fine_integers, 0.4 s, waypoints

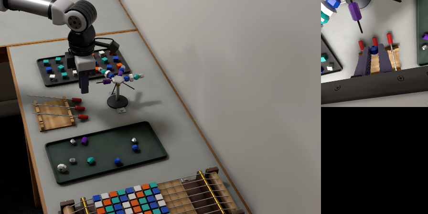R 695 54 88, 0 -1 -100, -19 -98 1, 16. Base. Camera 280 -969 930, 43 64 -64, 86 -50 7
69505,5406,8770,31203,-3048,16,1566,0,0,0

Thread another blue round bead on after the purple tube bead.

71868,6023,8922,31248,-2931,69,0,1,-2,-1
